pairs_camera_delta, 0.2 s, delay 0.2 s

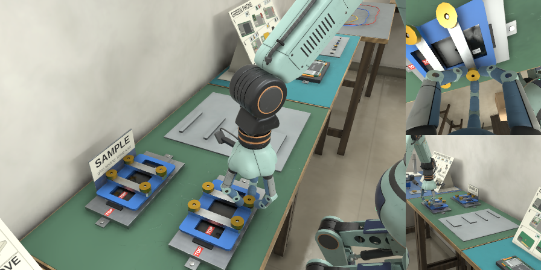R 99 134 692, 3 83 56, 98 -14 16, 23, tips 0 -21 145, 17 10 145, -15 12 144. Base. Camera 554, -2 -83 -56

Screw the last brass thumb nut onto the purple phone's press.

position x=+0 y=+0 z=+0 rotation rx=+0.0 ry=-2.3 rz=-1.5 grip=-15 thumb thumb_x=+0 thumb_y=+4 thumb_z=-2 index index_x=-7 index_y=-4 index_z=-3 middle middle_x=+4 middle_y=-6 middle_z=-2 | base forward=+0 left=+0 turn_left=+0.0
